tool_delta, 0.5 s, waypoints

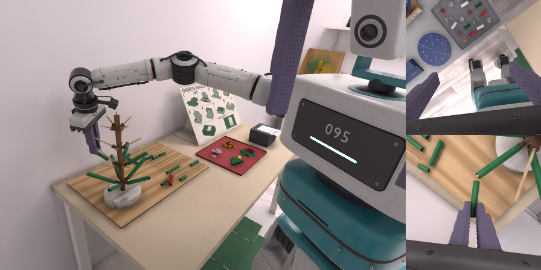R -345 439 740, -5 98 20, -14 20 -97, 11. L 120 79 196, 0 100 0, -42 0 91, 128. Base. Camera 581, 3 43 90, 100 -8 0

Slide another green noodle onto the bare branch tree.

R507609424500476453489 L500501500 B500500500
